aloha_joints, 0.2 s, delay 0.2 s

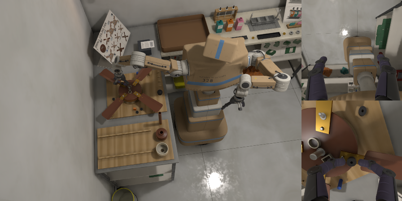R joints -2 128 -116 93 30 35 -147, -70 -693 89, 0 0 -100, -53 -85 0, 29, tips 0 -23 130, 0 22 130. L joints 115 9 -88 119 -84 22 -68, 282 91 152, 0 0 -100, 0 -100 0, 126, tips 0 75 146, 0 -74 147. Torso joints 455. Base. Camera 971 -473 1754, -46 -1 -89, 11 99 -7
[2.004, 0.164, -1.533, 2.084, -1.458, 0.391, -1.191, 1.00, 0.000, 0.075, 0.146, 0.000, -0.074, 0.147, -0.030, 2.232, -2.032, 1.621, 0.520, 0.614, -2.562, 0.23, 0.000, -0.023, 0.130, 0.000, 0.022, 0.130, 0.455, 0.000, 0.000, 0.000]

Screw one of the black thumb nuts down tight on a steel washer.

[2.004, 0.164, -1.533, 2.084, -1.458, 0.392, -1.192, 1.00, 0.000, 0.075, 0.146, 0.000, -0.074, 0.147, -0.027, 2.225, -2.040, 1.612, 0.534, 0.621, -2.595, 0.17, 0.000, -0.017, 0.130, 0.000, 0.017, 0.130, 0.455, 0.000, 0.000, 0.000]
